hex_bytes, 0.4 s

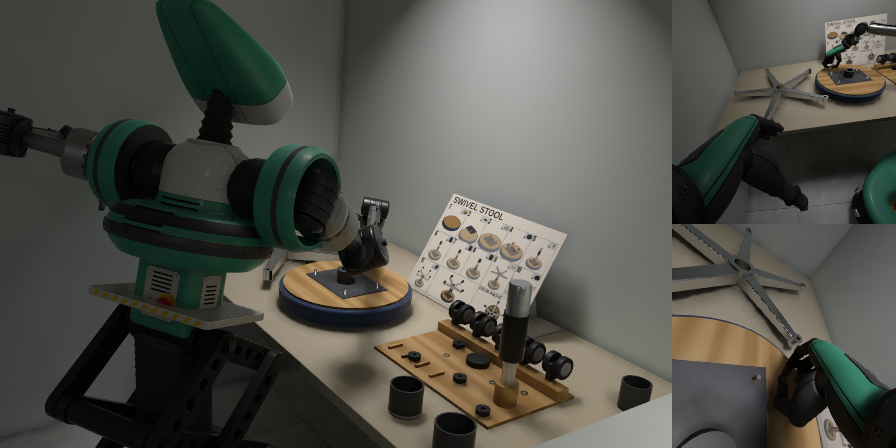R 105 686 1883, 0 100 0, -7 0 100, 3, tips 18 34 106, 19 59 108, 7 44 65, -10 41 58, -21 41 52. L -550 532 1846, 34 88 -35, -71 0 -70, 96, tips 15 12 123, 21 -106 124, 4 -106 125, -12 -107 122, -28 -104 102. Base. Camera 761, 2 29 96, 100 -5 0

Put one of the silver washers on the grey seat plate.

9307557487F88167E8FFC80080080080080080080080D7F9800800800800800800800800800800800800000800800800800800800800800800800800800800800800800800800
